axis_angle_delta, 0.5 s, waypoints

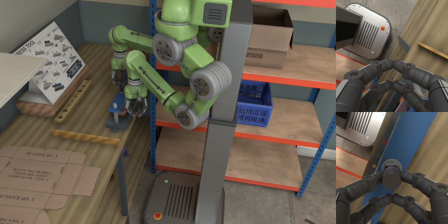R 384 -119 159, 0 0 -100, 89 45 0, 20, tips 18 -18 146, 18 18 146, -18 6 143, -18 -6 143. L 252 98 162, 0 0 -100, 91 41 0, 0, tips 18 8 145, 18 -5 146, -18 -6 146, -18 7 146. Base. Camera -54 1106 985, 13 -78 -62, -98 -19 3

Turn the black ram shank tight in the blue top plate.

right position: -2.0 0.2 0.0; rotation: 0.00 0.00 -1.00 65.0; gripper: 0.6; thumb: 0.0 1.1 -0.4; index: 0.0 -1.6 -0.6; middle: 0.0 -0.6 -0.2; ring: 0.0 0.5 -0.3
left position: 0.0 0.0 0.0; rotation: 1.00 -0.09 0.03 0.1; thumb: 0.0 -0.3 -0.1; index: 0.0 0.3 -0.2; middle: 0.0 0.4 -0.2; ring: 0.0 -0.4 -0.2
base: 0.0 0.0 0.0
